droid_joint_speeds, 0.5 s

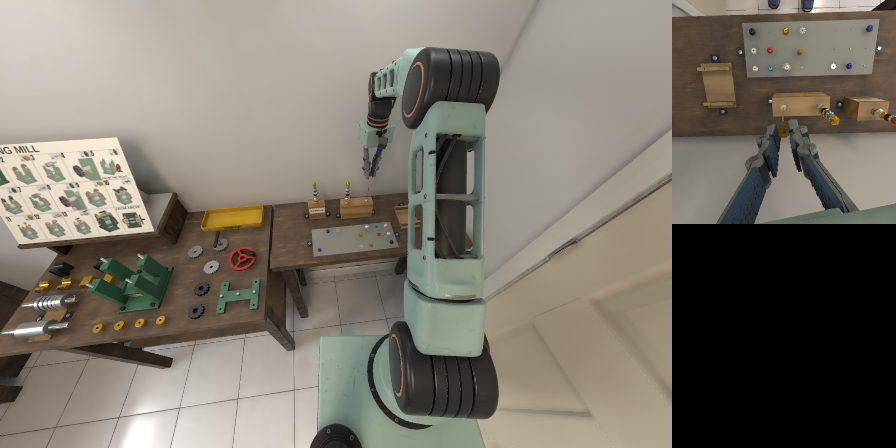R joints 3 45 6 70 -5 65 -17, 641 0 215, 0 0 -100, -34 94 0, 15. Torso joints 414. Base. Camera -4 134 734, 62 -1 -79, -2 -100 0

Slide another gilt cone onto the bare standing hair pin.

[0.00, 0.02, 0.00, 0.05, 0.00, -0.07, 0.00, 0.92, 0.000, 0.000, 0.000, 0.000]
